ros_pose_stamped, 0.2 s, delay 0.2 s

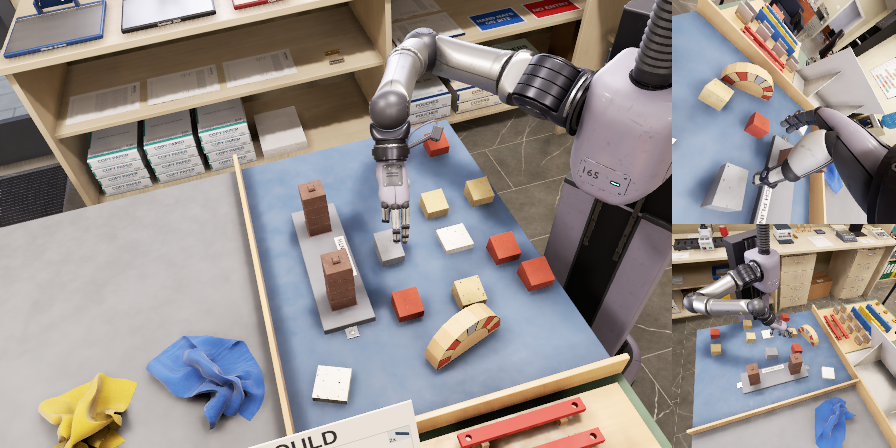R 401 -230 148, 0 0 -100, 73 68 0, 71, tips 12 -3 105, 20 81 106, 5 81 105, -9 34 55. Base. Camera 900 216 868, -42 -54 -73, -71 70 -10
pose: {position: {x: 0.4008, y: -0.2303, z: 0.1475}, orientation: {x: 0.397, y: 0.918, z: -0.002, w: 0.002}}
gripper: {position: 0.0713}
thumb: {thumb_x: 0.0124, thumb_y: -0.0028, thumb_z: 0.1046}
index: {index_x: 0.0196, index_y: 0.0811, index_z: 0.1056}
middle: {middle_x: 0.0051, middle_y: 0.0810, middle_z: 0.1054}
ring: {ring_x: -0.0085, ring_y: 0.0339, ring_z: 0.0552}
base: {forward: 0.0000, left: 0.0000, turn_left: 0.000}

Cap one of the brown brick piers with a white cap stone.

pose: {position: {x: 0.3521, y: -0.2177, z: 0.1332}, orientation: {x: 0.091, y: 0.996, z: -0.001, w: 0.000}}
thumb: {thumb_x: 0.0125, thumb_y: -0.0022, thumb_z: 0.1046}
index: {index_x: 0.0195, index_y: 0.0808, index_z: 0.1056}
middle: {middle_x: 0.0051, middle_y: 0.0807, middle_z: 0.1054}
ring: {ring_x: -0.0085, ring_y: 0.0340, ring_z: 0.0545}
